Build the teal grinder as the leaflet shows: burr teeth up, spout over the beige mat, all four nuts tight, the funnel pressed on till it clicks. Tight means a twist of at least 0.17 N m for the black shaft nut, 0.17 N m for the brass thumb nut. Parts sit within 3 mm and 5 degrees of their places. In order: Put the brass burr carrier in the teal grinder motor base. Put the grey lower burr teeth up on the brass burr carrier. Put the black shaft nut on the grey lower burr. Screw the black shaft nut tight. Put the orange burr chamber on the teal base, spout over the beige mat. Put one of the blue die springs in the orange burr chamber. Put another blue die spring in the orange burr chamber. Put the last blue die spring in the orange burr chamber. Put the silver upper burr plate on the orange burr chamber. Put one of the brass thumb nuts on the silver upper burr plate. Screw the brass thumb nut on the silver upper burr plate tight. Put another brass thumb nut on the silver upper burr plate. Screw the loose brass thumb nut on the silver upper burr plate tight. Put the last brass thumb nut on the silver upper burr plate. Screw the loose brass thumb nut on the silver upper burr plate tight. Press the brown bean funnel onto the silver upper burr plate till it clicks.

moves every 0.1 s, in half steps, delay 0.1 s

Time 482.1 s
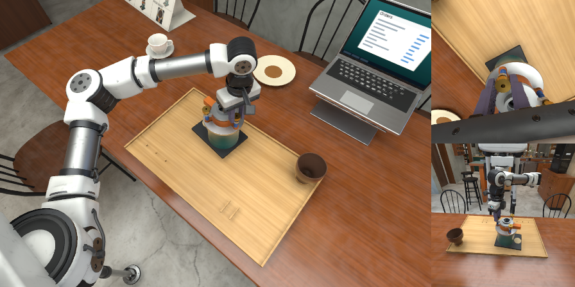C560 R512656361500600500404500472023e424612348

R500500500500622500500
R500500500499622499500
R500500500499622499500
R500500500499618499515
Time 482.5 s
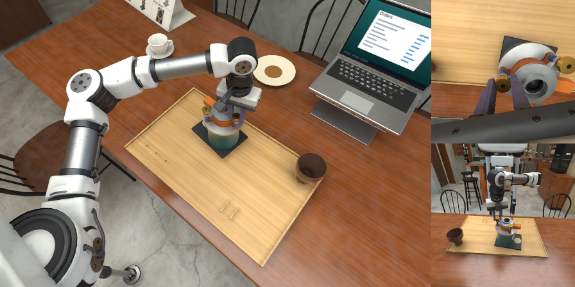C560 R512656361500600500417500556023e425614348

R500500500499600499509
R500500500501576499500
R500500500501544499500
hold
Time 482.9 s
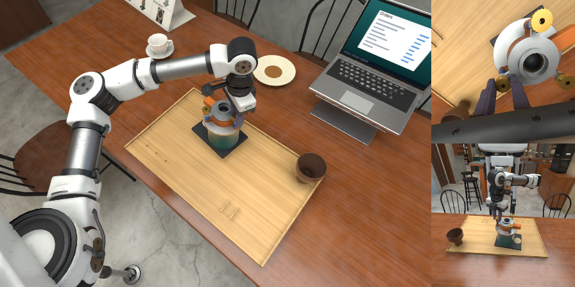C560 R512656361500600501468499595027e425616349

hold
hold
hold
hold
R500500500499474501500
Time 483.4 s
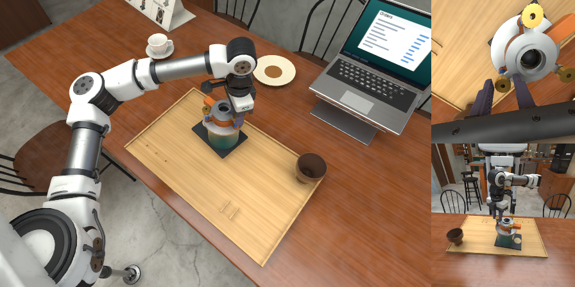C560 R512656361500600500471500596032e425616349

R500500500499442501500
R500500500500412500500
R500500500500392500500
R500500500500380500500
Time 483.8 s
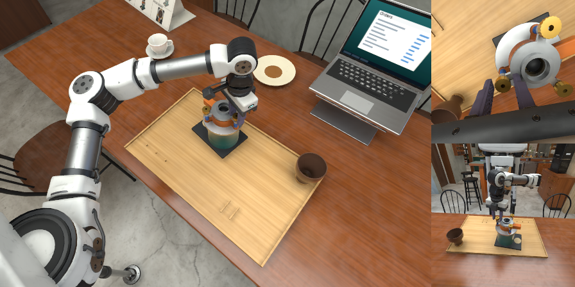C560 R512656361500600500431500573032e425614348

R500500500500378500500
R500500500500378500500
R500498500500378500500
R500500500500378500500
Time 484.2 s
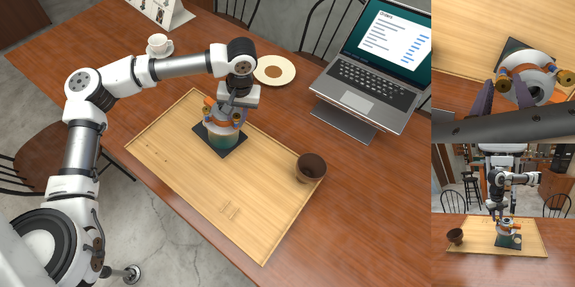C560 R512656361500600500400500494032e424610348

R500500500500378500500
R500500500500378500500
R500500500500378500500
R499500501499378501500
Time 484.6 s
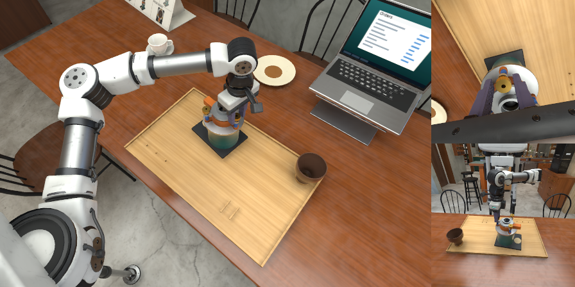C560 R512656361500600500441500419032e424606347

R500500500500378500500
R500500500500378500500
R500500500500378500500
R500498500500378500500e500482494
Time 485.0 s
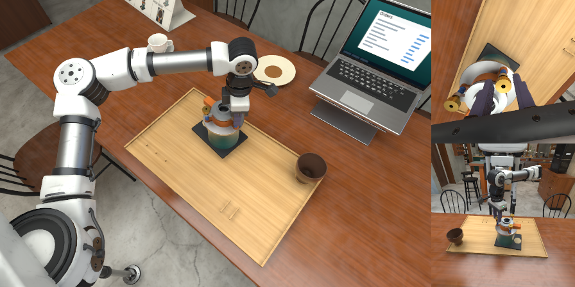C560 R512656361500600500525500403032e424601346

R500500500500378500500
R501500499500378500500
R500500500500378500500e501480493
R500498500500378500500e500500500
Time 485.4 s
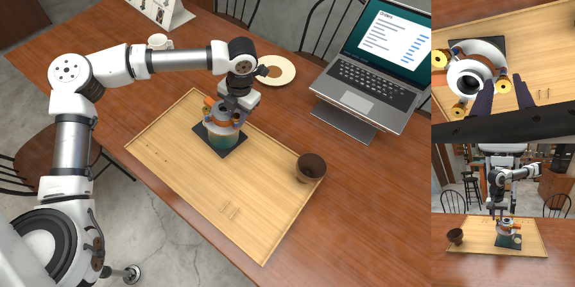C560 R512656361500600500590500457032e424597344

R500500500500378500500
R500500500500378500500e500498500
R500500500499378501500e501504501
R500502500499378501500
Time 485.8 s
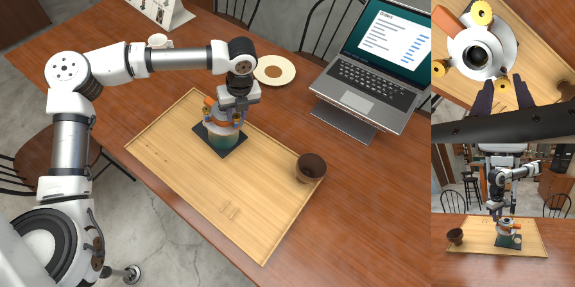C560 R512656361500600500591500542032e424597344

R500500500500382500484
R500498500501400501500e500478492
R500498500500428500500
R500502500500484500500
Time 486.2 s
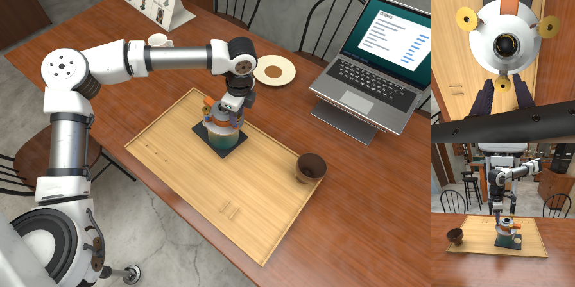C560 R512656361500600500535500594025e424594343

R500502500500540500500
R500502500500586500500
R500502500500610500492
R500502500500620500500
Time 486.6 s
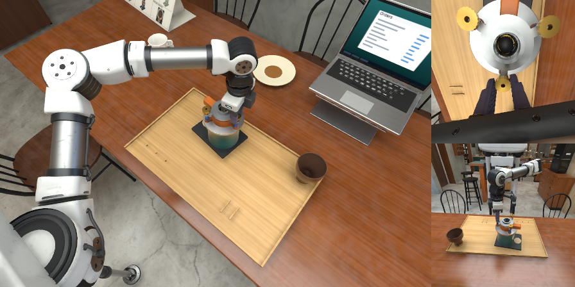C560 R512656361500600500565500576024e424597344

R500502500500622500500
R501502501500624500500
R501502501500624500500
R501502501499622499500
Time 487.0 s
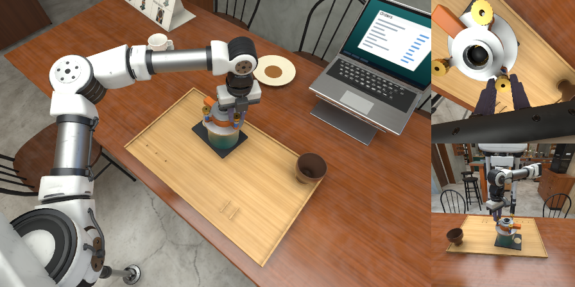C560 R512656361500600500600500499024e424602346

R501502501499622499500
R501502501499624499500
R501502501500624497500
R501502501500622497500
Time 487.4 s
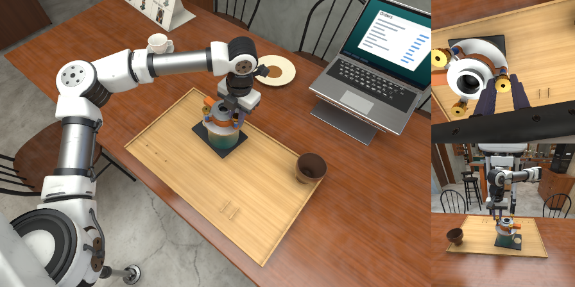C560 R512656361499600500563500422024e424607347

R501502501499622499500
R501502501499622499500
R501502501499622499500
R501502501499624499500
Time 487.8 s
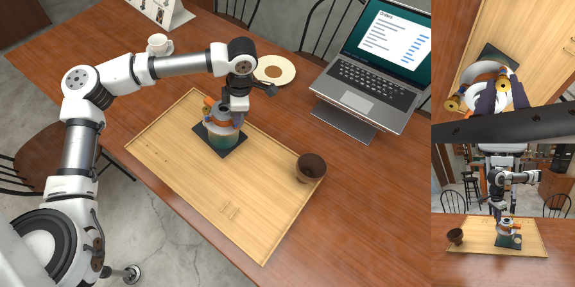C560 R512656361500600500481500402024e424610348

R501502501499624499500
R500502500499622499500
R500502500500622500500e501506501
R500502500500622500500e499490499
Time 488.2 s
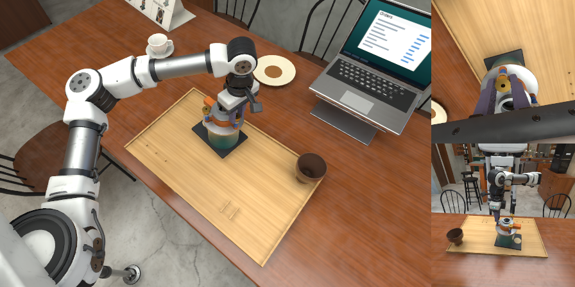C560 R512656361500600500412500452024e425613348

R500502500501622499500
R500502500499622499500
R500502500499624499500
R500502500500624500500
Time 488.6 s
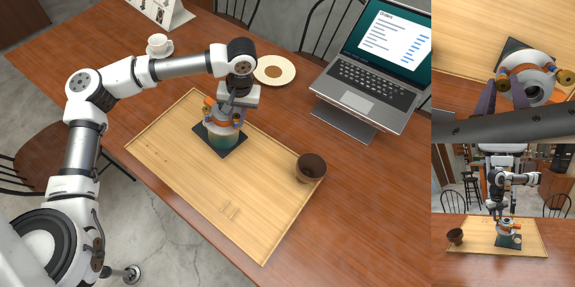C560 R512656361500600500407500537024e425614348

R500502500501618499514
R500502500500600500509
R500502500500576500500
R500502500500542500500
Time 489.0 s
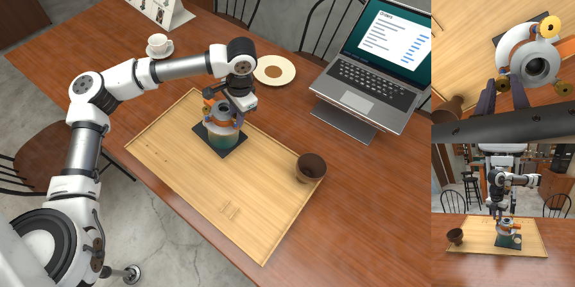C560 R512656361500600500460500592024e425616349

hold
R500498500500502500500
hold
hold
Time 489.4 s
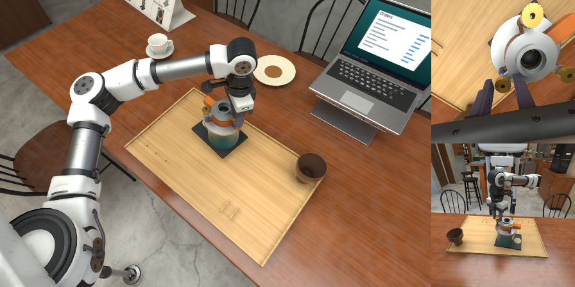C560 R512656361500600500472500596033e425616349

hold
R500500500500474500500
R500500500500444500500
R500500500500412500500
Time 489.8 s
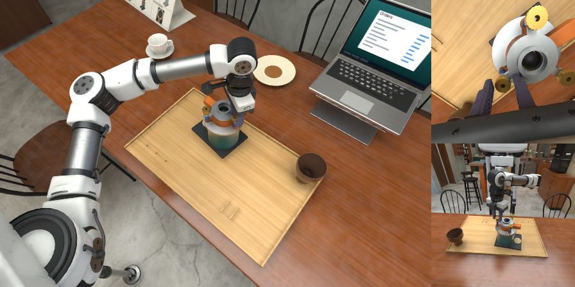C560 R512656361500600500454500589033e425615349

R500500500500390500500
R500500500500380500500
R500500500500378500500
R500500500500378500500
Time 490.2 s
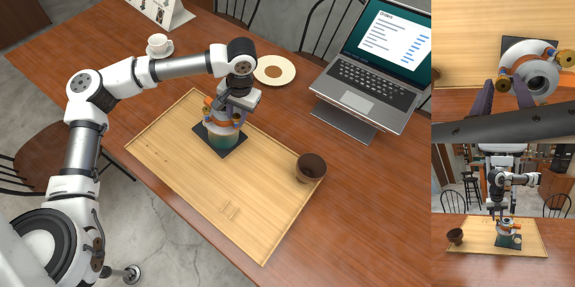C560 R512656361500600500404500527033e424612348

R500500500500378500500
R500500500500378500500
R500500500499378501500
R500500500500378500500e500488497
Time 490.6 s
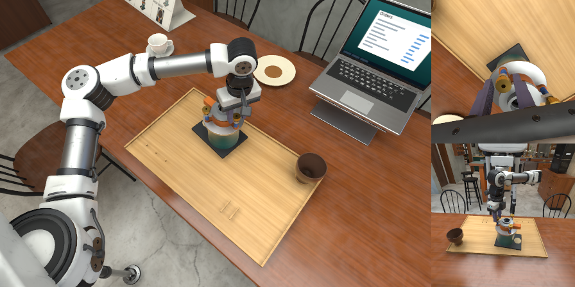C560 R512656361500600500418500443033e424608347

R500500500500378500500
R499500501500378500500
R500500500500378500500
R500500500500378500500
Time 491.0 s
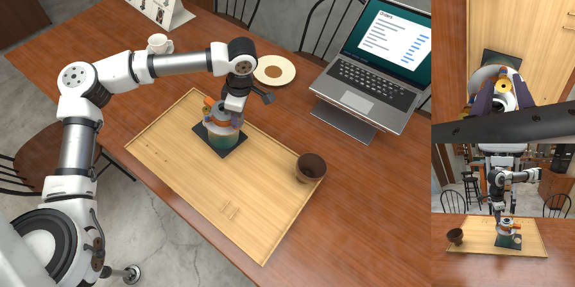C560 R512656361500600500491500400033e424605346

R500500500500378500500
R500500500500378500500
R500500500500378500500
R500500500500378500500
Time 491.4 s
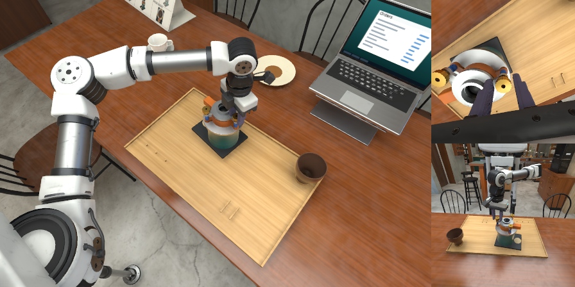C560 R512656361500600500571500430033e424600345

R500500500500378500500
R501500499500378500500e501496499
R500500500499378501500e500506503
R500500500499378501500e500500500
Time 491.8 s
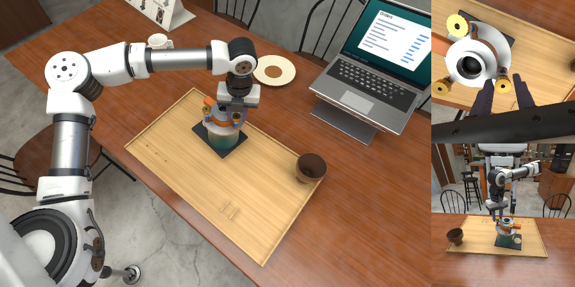C560 R512657361500600500599500510033e424598344

R500498500500378500500e499504501
R500500500501378501500
R500502500500380500484e501486496
R500500500500398500500
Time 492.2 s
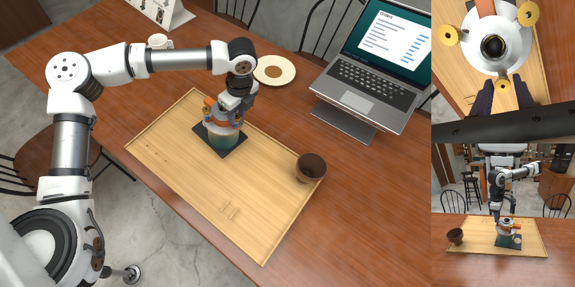C560 R512656361500600500556500583033e424596344

R500500500500428500500
R500498500499486501500
R500500500500540500500
R500500500500584500500
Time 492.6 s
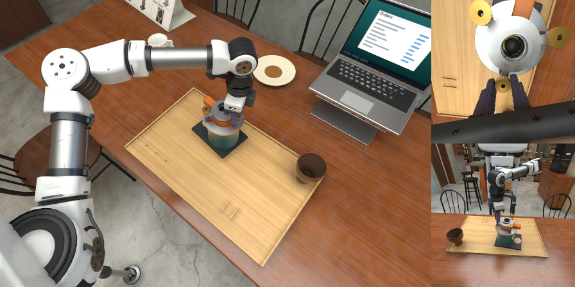C560 R512656361500600500541500591024e424595343

R500500500500610500500
R500500500500620500492
R500500500499622499500
R500500500499622499500
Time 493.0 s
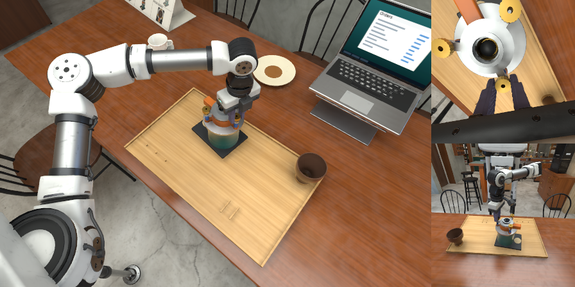C560 R512656361500600500595500532024e424600345

R500500500499622499500
R501500501501622499500
R501500501500622497500
R501500501499622499500e501530507
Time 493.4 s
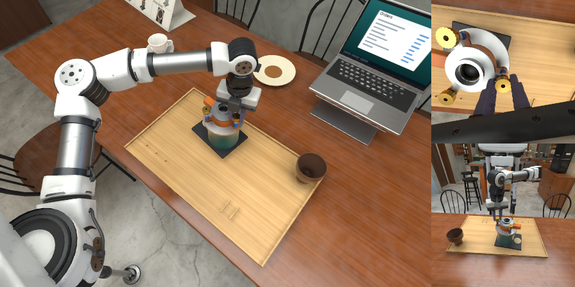C560 R512656361500600500585500447024e424605346

R500500500499624499500
R500500500500622497500
R500500500500622497500
R501500501499622499500
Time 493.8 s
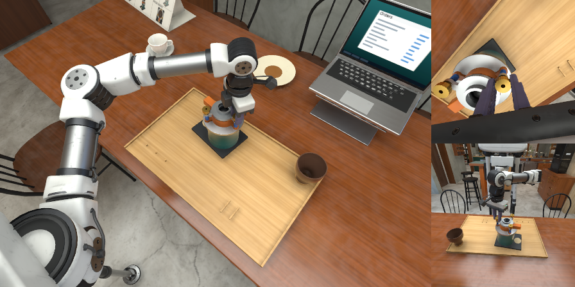C560 R512657361500600500513500401024e424610348

R500500500500622500500
R500500500500622500500
R500500500500622500500
R500500500499624499500
